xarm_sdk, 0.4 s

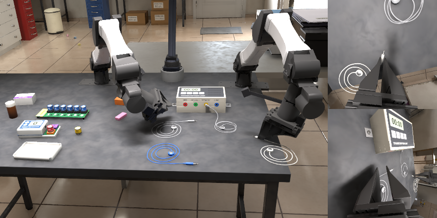R 373 35 47, -40 68 -62, -5 66 75, 20. L 487 336 14, -3 -26 -96, -91 41 -8, 9. Camera 1447 217 569, -88 -16 -44, -16 99 -4
right.set_servo_cartesian([372.9, 34.6, 47.0, 129.6, -13.2, -160.4])
right.set_gripper_position(222)
left.set_servo_cartesian([487.5, 336.0, 14.4, -175.0, -14.6, -115.5])
left.set_gripper_position(100)

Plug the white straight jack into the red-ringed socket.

right.set_servo_cartesian([372.9, 34.6, 46.8, 129.6, -13.3, -160.4])
left.set_servo_cartesian([488.7, 335.4, 16.7, -174.9, -14.5, -115.6])
left.set_gripper_position(0)
